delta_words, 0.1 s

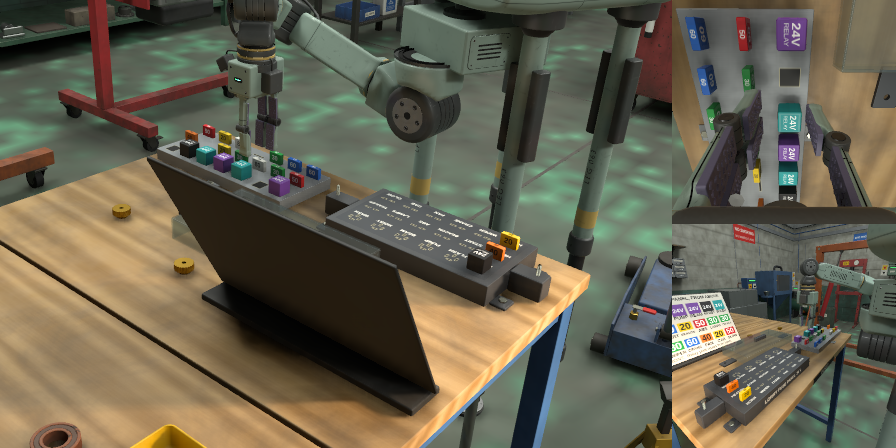R -111 530 1298, 0 100 0, -63 0 -78, 39. Base. Camera 1487, 3 47 88, 100 -5 0

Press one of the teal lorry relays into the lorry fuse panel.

R left 25 down 13 away 12 tipaway 0 B500500500
